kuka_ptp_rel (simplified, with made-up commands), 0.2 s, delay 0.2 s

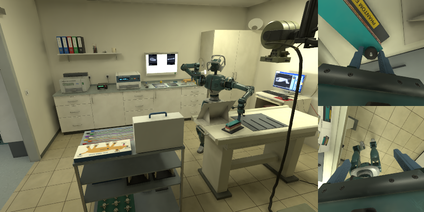R joints 143 41 -102 111 -45 98 -111, 319 -149 430, 0 0 -100, 0 -100 0, 110. L joints 86 66 -99 71 93 -77 -64, 490 496 99, 0 0 -100, -94 -35 0, 37. Torso joints 462. Base. Camera 2361 906 876, -72 -61 -34, -64 77 -1

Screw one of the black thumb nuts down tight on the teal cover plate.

R: PTP_REL {A1 0.20, A2 -0.10, A3 0.14, A4 -0.42, A5 0.23, A6 0.38, A7 -0.11}
L: PTP_REL {A1 2.44, A2 0.06, A3 -3.06, A4 0.31, A5 1.24, A6 0.62, A7 25.47}
SET_torso({t1 -2.8})
